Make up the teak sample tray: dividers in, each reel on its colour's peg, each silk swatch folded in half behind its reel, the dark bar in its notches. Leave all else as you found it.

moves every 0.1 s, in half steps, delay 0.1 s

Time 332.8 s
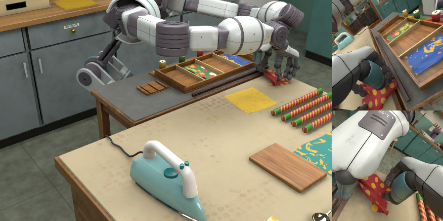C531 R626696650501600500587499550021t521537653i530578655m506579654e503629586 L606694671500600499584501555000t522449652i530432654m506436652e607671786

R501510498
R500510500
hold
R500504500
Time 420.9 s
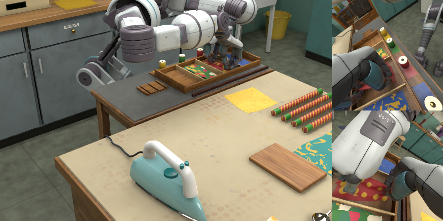C531 R570694676496600498587504549000t522547653i530568654m506562655e474630579 L555694701507599512579487560004t522454653i530430655m505430655e607673807

Rt500505500i500496500
Rt500506500i500495500 Lm501500500
Rt500501499i500494499
Rt501512496i499492497m500496498
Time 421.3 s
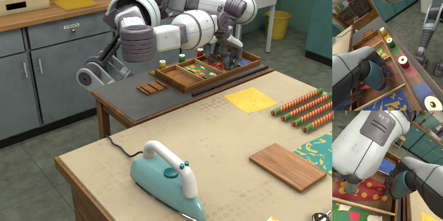C531 R570694676496600498587504549000t522548655i530566656m506562655e474630579 L555694701507599512579487560004t522454653i530430655m505430655e607673807

Rt502521492i499486494m500493496
Rt503529489i499483492m501492495
hold
hold
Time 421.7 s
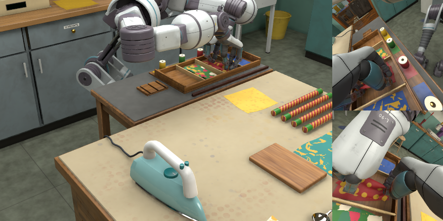C531 R570694676496600498587504549000t522549654i532566655m506560654e474630579 L555694701507599512579487560004t522454653i530430655m506430655e607673807

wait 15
Lm499501500
hold
hold
hold
Lm501499500
hold
hold
hold
hold
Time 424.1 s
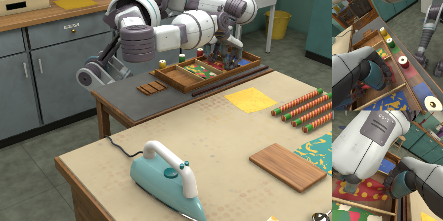C531 R570694676496600498587504550000t523550654i533565655m507561655e474630579 L555694701507599512579487560004t522454653i530430655m506430654e607673807

Ri496483493
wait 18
R500498500
R499496502
R501492503
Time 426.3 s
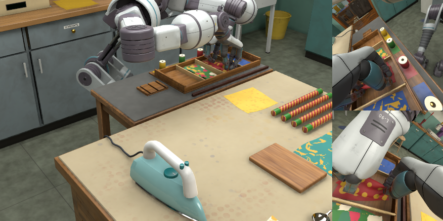C531 R570694676496600498587504549000t522550654i531566655m507561654e474630579 L555694701507599512579487560004t522454653i530430655m506430654e607673807

R501488503500498500500
R501484503
R501482504500498500500
R501482504500498500500
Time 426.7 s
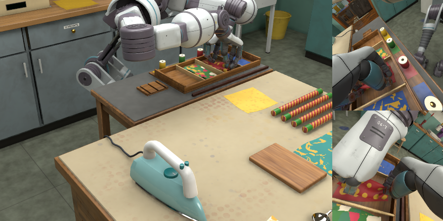C531 R571692677496600498586504550000t522550654i531566655m507561654e475628579 L555694701507599512579487560004t522454653i530430655m506430654e607673807

R501484504500496500500
R501484504
R500482506500498500500
R500482506500498500500
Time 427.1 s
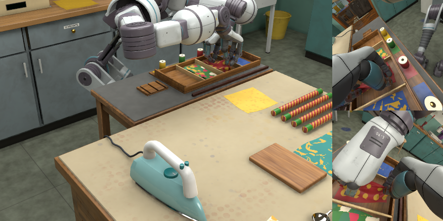C531 R571688678496600498585504552000t522550654i531566655m507561654e475627579 L555694701507599512579487560004t522454653i530430655m506430654e607673807

R501482504
R499486504500498500500
R499486504500498500500
hold
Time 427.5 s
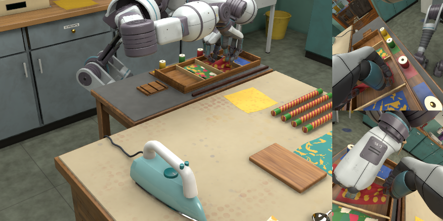C531 R571685679497600498585504553000t522550654i531566655m507561654e476625580 L555694701507599512579487560004t522454653i530430655m506430654e607673807

R501494503
hold
hold
hold
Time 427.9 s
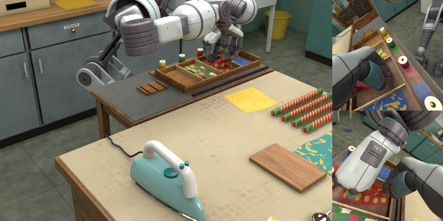C531 R571684679496600498584504554000t522549654i531566655m507561655e476625580 L555694701507599512579487560004t522454653i530430655m506430654e607673807

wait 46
R498500499500498500500
R497500497
R495500494501498498500
R494500494503498497500
R490502493503498497500
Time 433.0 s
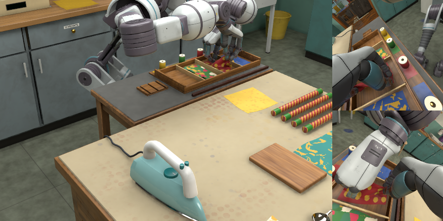C531 R570684679497600498584503555000t522549654i531566655m507561655e474626579 L555694701507599512579487560004t522454653i530430655m506430654e607673807

R488504492503498497500
R490504493503496497500
R492504493503496497500
R495506494504496495500
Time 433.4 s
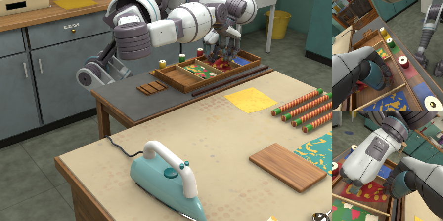C531 R568684677500600500582500557000t522549654i530566655m507561655e469629578 L555694701507599512579487560004t522454653i530430655m506430654e607673807

R497508497504496495500
R502508501504496495500
R506508502504496495500
R507508504503496497500
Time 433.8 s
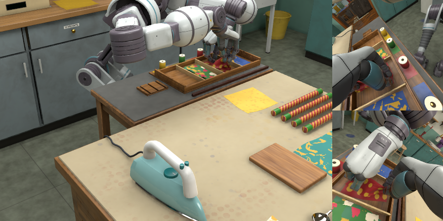C531 R568686677504600503581496559000t522549654i530566655m507561655e466631578 L555694701507599512579487560004t522454653i530430655m506430654e607673807

R508508507503494497500e503512497
R510506507503494497500
R510506507504494495500
R510504507504494495500
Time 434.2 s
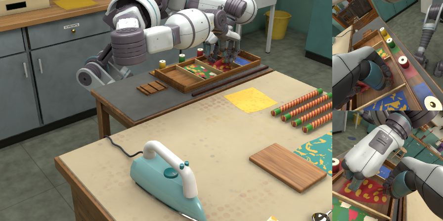C531 R570687678506600505578492562000t522549654i530566655m507561655e467632578 L555694701507599512579487560004t522454653i530430655m506430654e607673807

R508504507503494497500
R510504507503494497500
R510506507504494495500
R510506507504494495500
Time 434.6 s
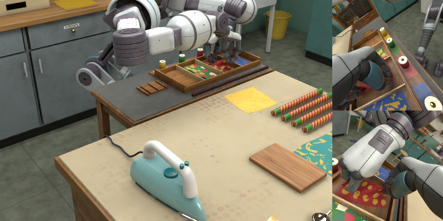C531 R572688680508599507575489565000t522549654i530566655m507561655e469633578 L555694701507599512579487560004t522454653i530430655m506430654e607673807

R511504505506494495500
R510502507505492497500
R510504507503492497500
R508504507503494497500
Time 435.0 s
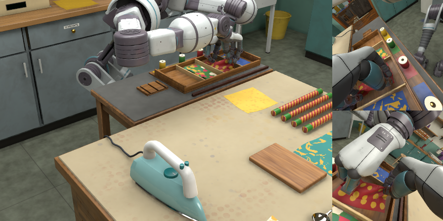C531 R574689682511599511572485568000t522549654i530566655m507561655e470633578 L555694701507599512579487560004t522454653i530430655m506430654e607673807

R506504506503496497500
R505502504503496497500
R503502503
hold
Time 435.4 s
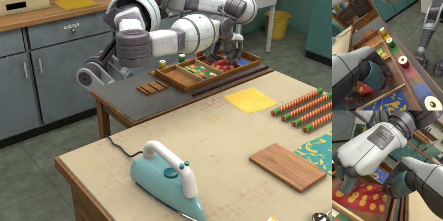C531 R576689683513598513569482570000t522549654i530566655m507561655e471634578 L555694701507599512579487560004t522454653i530430655m506430654e607673807

hold
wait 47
R500502500
R499504497
R497508497
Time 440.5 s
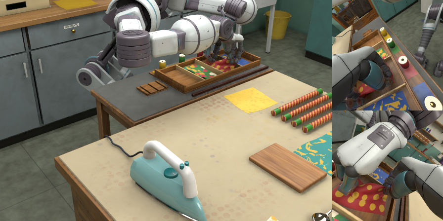C531 R576690683513598513569482570000t522549654i530566655m507561655e471634578 L555694701507599512579487560004t522454653i530430655m506430654e607673807

R495508496
R493508496
R494508494500502500500
R494508492500504500500
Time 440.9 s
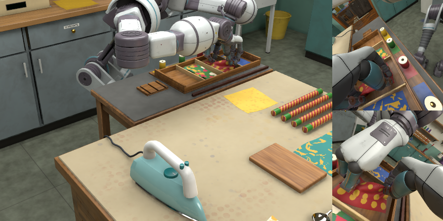C531 R575692682513598513569482570000t522549654i530566655m507561655e469635578 L555694701507599512579487560004t522454653i530430655m506430654e607673807

R494506492500504500500
R492504493500504500500
R492504493500504500500
R492504493
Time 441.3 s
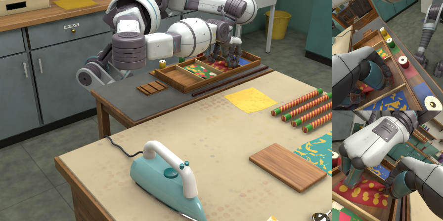C531 R573693680513598513571482568000t522549654i530566655m507561655e466636577 L555694701507599512579487560004t522454653i530430655m506430654e607673807

R492502491500504500500
R492502491
R494502492500504500500
R494502494
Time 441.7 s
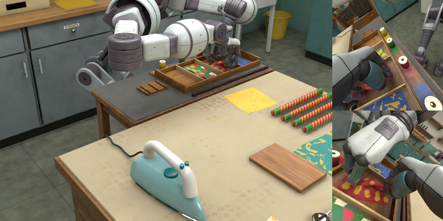C531 R572693679514598512573481566000t522549654i530566655m507561655e463637577 L555694701507599512579487560004t522454653i530430655m506430654e607673807

hold
R497500497
hold
hold
